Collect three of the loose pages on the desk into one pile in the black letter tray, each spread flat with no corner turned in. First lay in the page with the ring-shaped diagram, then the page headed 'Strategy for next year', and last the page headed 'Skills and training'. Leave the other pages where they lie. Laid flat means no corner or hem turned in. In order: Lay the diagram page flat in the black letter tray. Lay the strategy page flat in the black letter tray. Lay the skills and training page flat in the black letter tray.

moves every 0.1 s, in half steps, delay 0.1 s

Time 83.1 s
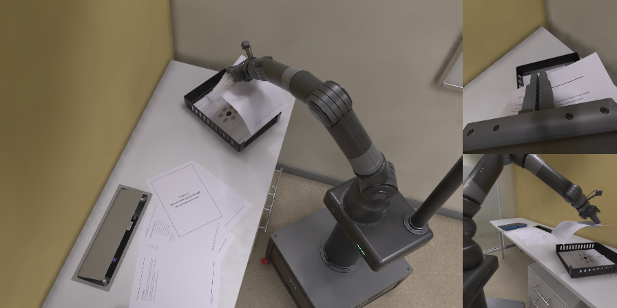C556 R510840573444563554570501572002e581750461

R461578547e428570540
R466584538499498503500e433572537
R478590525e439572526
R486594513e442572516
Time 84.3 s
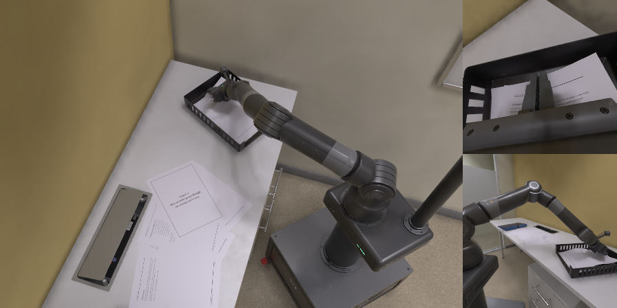C556 R492894592443563553568501573005e547799482

R498524501500502500500
R500510500500504500500
R501506502
R500508500
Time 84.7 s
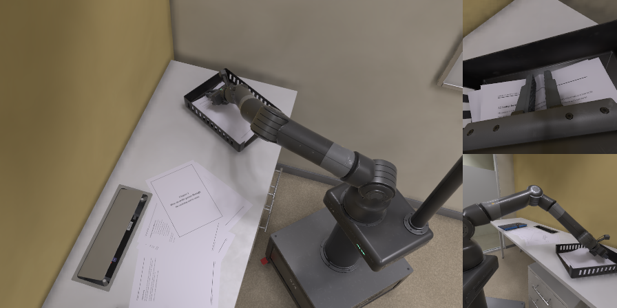C556 R492897592444563554570502572016e545802481

R500508500
R500508500500500500512
R500506500
hold
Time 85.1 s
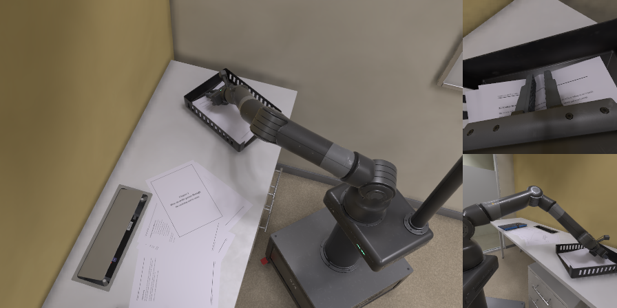C556 R492898592443562554570502572016e545803481

hold
hold
R499508498
hold
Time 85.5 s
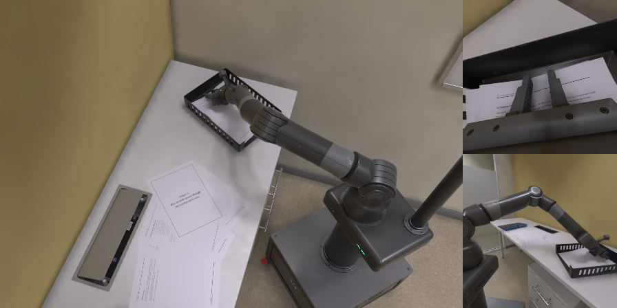C556 R492898592443562554570501572027e545803481

hold
hold
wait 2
R501488497
R503466497
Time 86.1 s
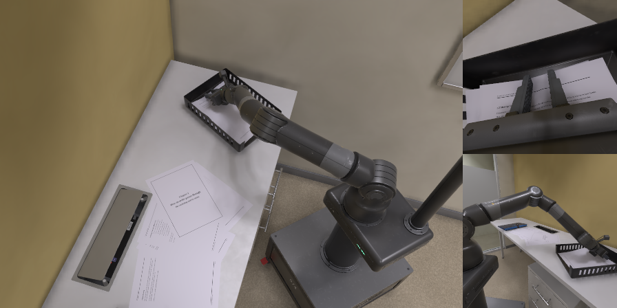C556 R492898592443562554570501572028e545803481

R509436492
R515418480
R506412458498498501500e531418465
R489422439496498500500e531422456
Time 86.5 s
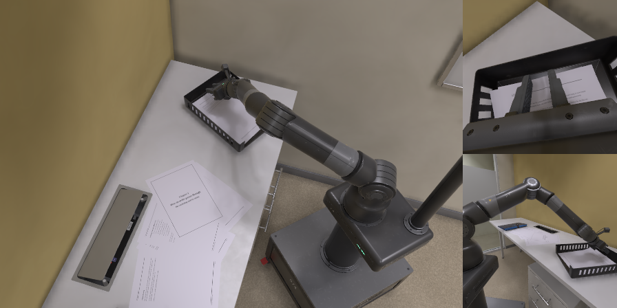C556 R494884589443562554570502572028e549792479

R468442425494496501500e528436458
R447462418492492501500e524452464
R439476413494490501500
R435478410494492501500
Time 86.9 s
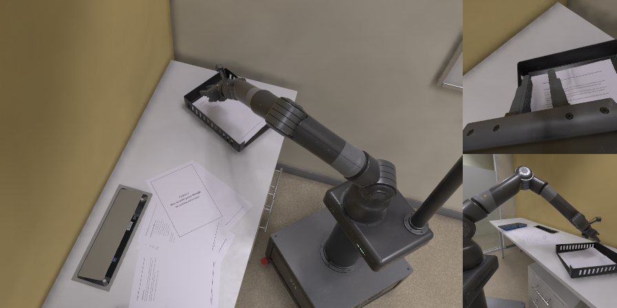C556 R486873573441564548566505575028e555778470

R436478408494492501500
R439476409496490500500
R443478407497490499500
R446478406498490501500
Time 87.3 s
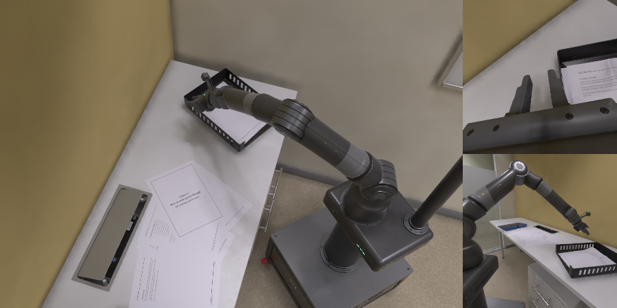C556 R471867550437566541561508579028e559770461

R450476404496490502500e513480464
R452478403497490499500e514480468
R453478401500490500500e515480470
R457482399500490500500e516482471
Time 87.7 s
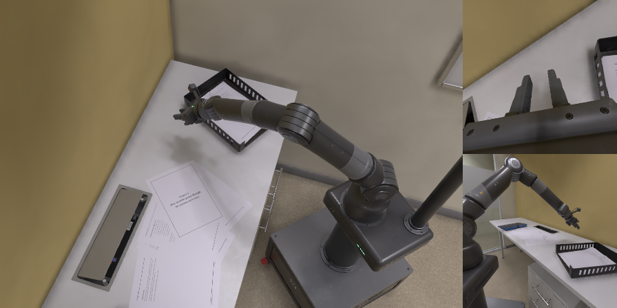C556 R461862529434566536555509583028e562766454

R459484396500490500500
R463484398500490500500
R466488395502490499500
R468490396502488499500e519480505
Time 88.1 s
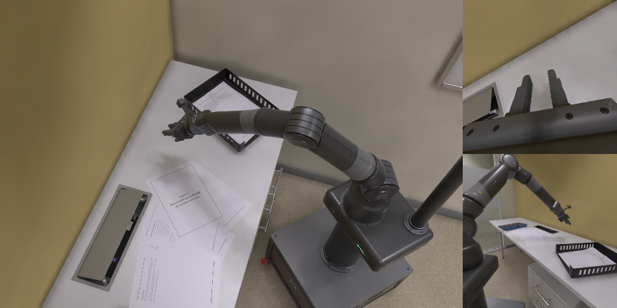C556 R453859507432566532548508587028e565763448

R471494393502488499500e519480520
R475494397502490499500e513486510
R478500388504488498500
R481502391504488498500
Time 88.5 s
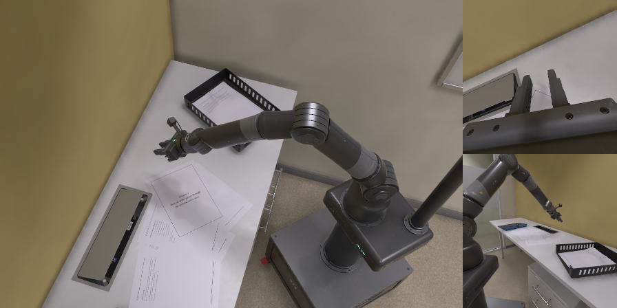C556 R448858487430566528542507591028e568760450

R483506390504488500500
R486512393504490500500
R489514389503488501500
R494516394502488499500
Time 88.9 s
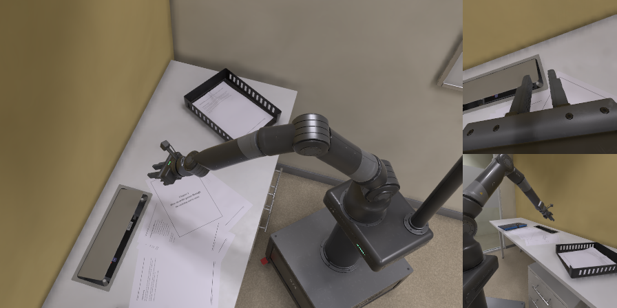C556 R445860460428565523533503594028e568761439

R496522390504488498500
R499522392504490500500
R503524390503488501500
R506526393503488501500
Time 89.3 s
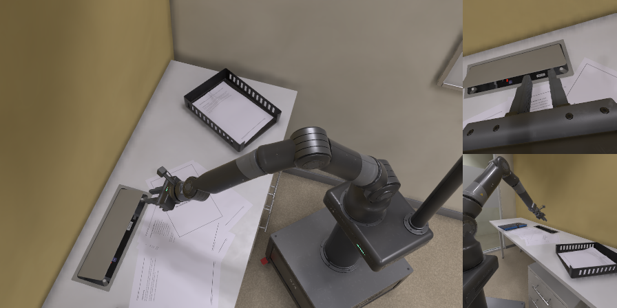C556 R445864440426565519526501597028e567763431

R511528393503488501500
R512528392503488501500
R516530395503490501500
R518532396501490502500
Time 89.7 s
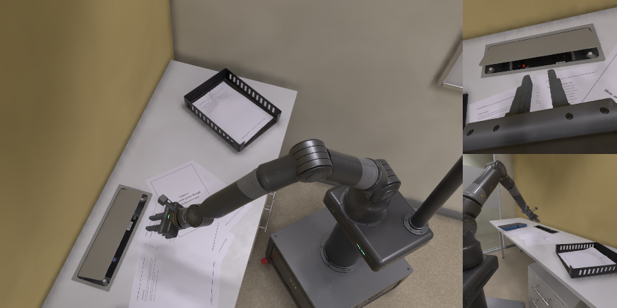C556 R448872414424564514517499599028e567767421

R522530395499488503500
R526530398501488502500
R526528404501488502500
R526522413499490503500
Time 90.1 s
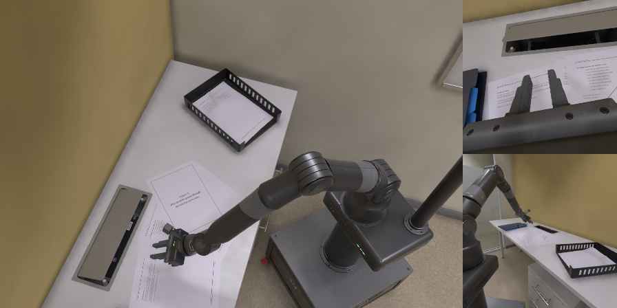C556 R454878392422563507508499600028e567771413

R521518432498494501500
R514512452498494501500
R508506477
hold
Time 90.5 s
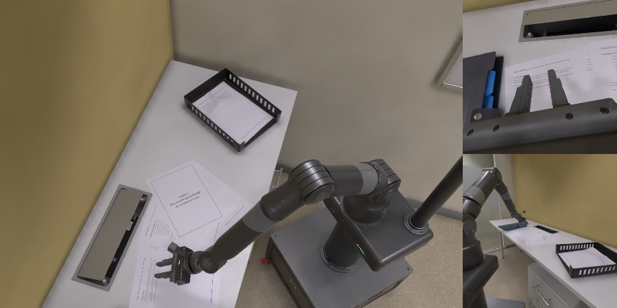C556 R457881382422562503504500600028e567773410

hold
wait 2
R487508501
R472518501
R457532501
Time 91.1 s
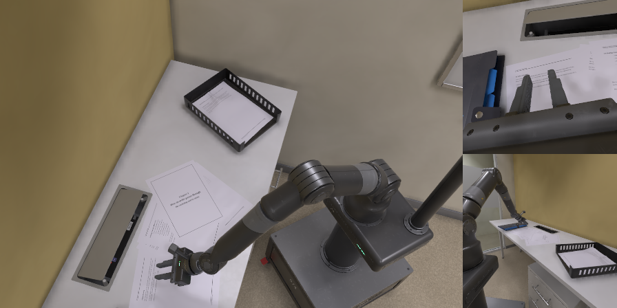C556 R457881382422562503504500600028e567773410

R446538501
R442544503
R442542503
R451536502
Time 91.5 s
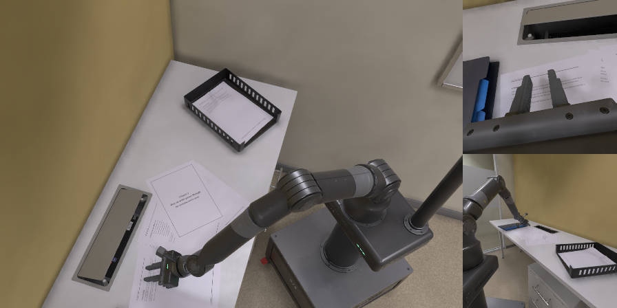C556 R444891382422562503504500600028e558787408

R461528501498498501500
R474522500
R483518501
R491516499
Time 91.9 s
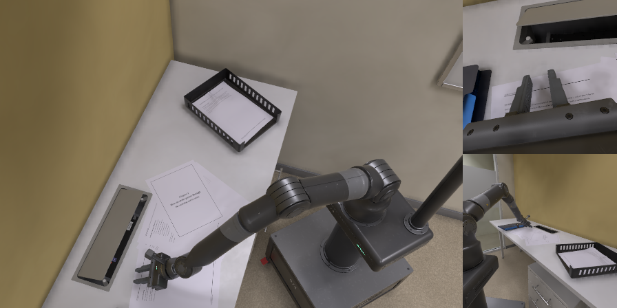C556 R437897382422562502504501600028e553795408

R496516500
R497512499
R500512500500500500490
R502512499499500498490
